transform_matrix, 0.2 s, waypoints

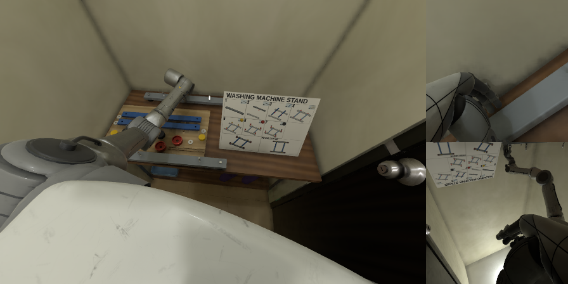R 81 -290 192, 44 -35 82, 52 85 9, 104, tips 9 -10 133, 25 112 135, 7 113 135, -11 113 131. L 755 468 51, -1 1 -100, -96 -28 1, 54, tips 13 -15 134, 25 -86 136, 6 -86 136, -11 -86 131. Base. Camera 116 27 718, 49 20 -85, 38 -93 0
right matrix: 0.733 0.515 0.445 0.081 -0.385 0.853 -0.353 -0.290 -0.561 0.087 0.823 0.192; gripper: 0.104; thumb: 0.009 -0.010 0.133; index: 0.025 0.112 0.135; middle: 0.007 0.113 0.135; ring: -0.011 0.113 0.131
left matrix: 0.276 -0.961 -0.008 0.755 -0.961 -0.276 0.010 0.468 -0.012 0.005 -1.000 0.051; gripper: 0.054; thumb: 0.013 -0.015 0.134; index: 0.025 -0.086 0.136; middle: 0.006 -0.086 0.136; ring: -0.011 -0.086 0.131
base: 0.000 0.000 0.000

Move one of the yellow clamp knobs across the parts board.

right matrix: 0.734 0.515 0.443 0.081 -0.385 0.853 -0.353 -0.290 -0.560 0.089 0.824 0.192
left matrix: 0.276 -0.961 -0.010 0.755 -0.961 -0.276 0.009 0.468 -0.012 0.007 -1.000 0.082; gripper: 0.053; thumb: 0.013 -0.016 0.134; index: 0.025 -0.086 0.135; middle: 0.006 -0.085 0.136
